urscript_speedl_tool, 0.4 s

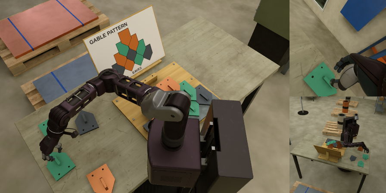R -390 950 391, -2 100 1, -64 0 -76, 25, tips 13 20 104, 20 58 105, 5 58 105, -8 34 56, -18 33 50. Base. Camera 1055, -2 81 58, 100 2 0

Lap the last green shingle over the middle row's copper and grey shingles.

speedl(in_tool([-0.206, -0.193, 0.001, 0.00, 0.02, 0.32]), a=5)
rq_move(176)
set_thumb([0.000, 0.000, 0.000])
set_index([0.000, 0.000, 0.000])
set_middle([0.000, 0.000, 0.000])
set_ring([0.000, 0.000, 0.000])
set_little([0.000, 0.000, 0.000])
set_base([0.000, 0.000, 0.000])
